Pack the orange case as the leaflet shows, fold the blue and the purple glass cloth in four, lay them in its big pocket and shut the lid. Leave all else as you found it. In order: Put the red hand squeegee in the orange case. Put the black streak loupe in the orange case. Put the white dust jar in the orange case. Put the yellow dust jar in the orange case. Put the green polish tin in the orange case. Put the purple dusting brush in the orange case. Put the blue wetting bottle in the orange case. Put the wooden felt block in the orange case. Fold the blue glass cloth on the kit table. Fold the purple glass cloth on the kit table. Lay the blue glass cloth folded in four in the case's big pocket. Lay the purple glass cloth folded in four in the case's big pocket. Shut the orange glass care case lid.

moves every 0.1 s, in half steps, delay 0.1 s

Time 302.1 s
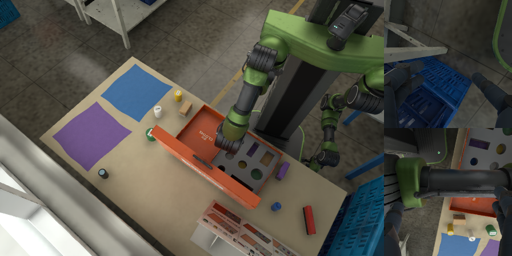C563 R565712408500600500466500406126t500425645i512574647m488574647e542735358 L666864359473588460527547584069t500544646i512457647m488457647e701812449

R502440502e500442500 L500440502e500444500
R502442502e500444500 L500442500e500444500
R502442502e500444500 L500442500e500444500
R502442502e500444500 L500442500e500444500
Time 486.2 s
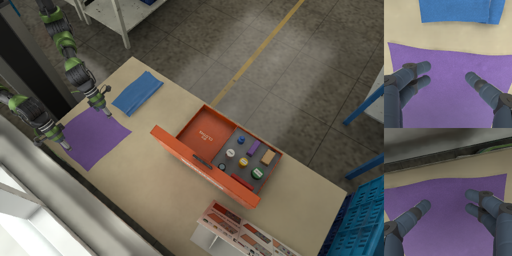C563 R362777368498600502426498567050t500466646i512533647m488533647e273727420 L399777410498600502575503434050t500534645i512467646m488467647e345727496

R508554494 L508554494
R504542498 L504542498
R500538498 L500534500
R498520498
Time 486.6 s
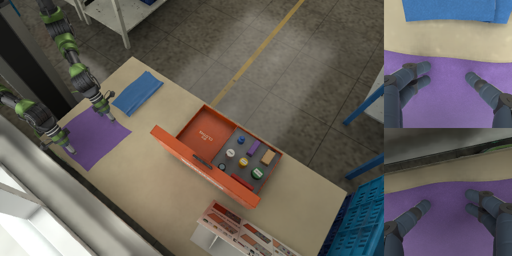C563 R363785367498600500426498567050t500466646i512533647m488533647e275727419 L401785409498600501575502434050t500534645i512467646m488467647e346726495

hold
hold
hold
Rt500505500i500495500m500495500 L498502500t500495500i500505500m500505500
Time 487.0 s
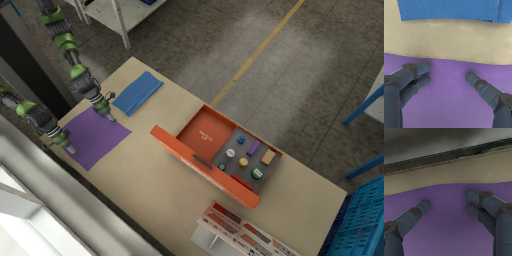C563 R363787367498600500426498567050t500466646i512533647m488533647e275727419 L401787409499600501575502434050t500534645i512467646m488467647e346726495

hold
Rt500505500i500495500
Rt500505500i500495500m500495500 Lt500495500i500505500m500505500
Rt500505500i500495500m500495500 Li500505500m500505500
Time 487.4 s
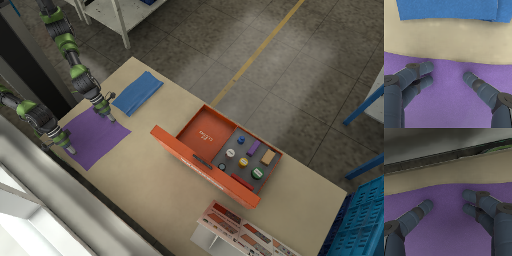C563 R363787367498600500426499567041t500470646i512528647m488528647e275727419 L401787409499600501575501434042t500530645i512472646m488471647e346726495

Rt500505500i500495500m500495500 Lt500496500m500505500
Rt500505500i500495500m500495500 Lt500496500i500505500m500505500
Rt500505500i500495500m500495500 Lt500496500i500505500m500505500
Rt500505500i500495500m500495500 Lt500496500m500505500
